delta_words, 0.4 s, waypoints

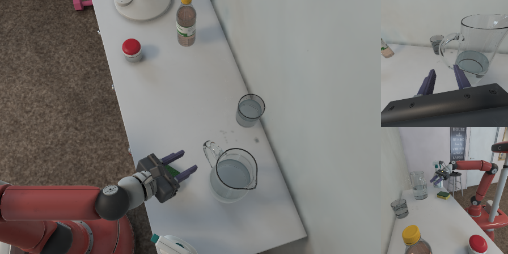R -4 856 222, 73 43 53, 63 -11 -77, 44. Camera 996, 1 94 35, 100 -1 0

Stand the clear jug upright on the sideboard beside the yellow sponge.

R right 2 down 1 away 1
